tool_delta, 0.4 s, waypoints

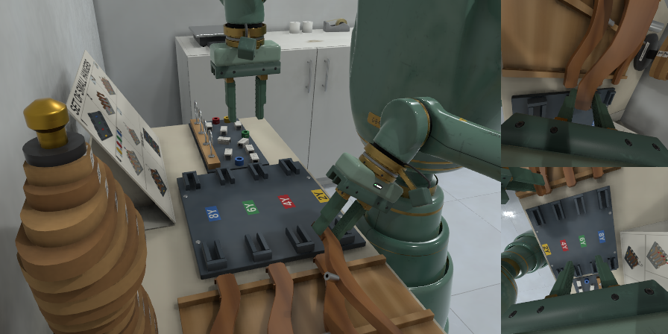R -8 259 667, 1 100 0, -96 1 -27, 40. L 129 401 513, -54 83 -15, -80 -56 -24, 29. Base. Camera 487, 0 49 87, 100 0 0

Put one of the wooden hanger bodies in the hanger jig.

R539521500499500500500 L486565520442500501491 B500500500
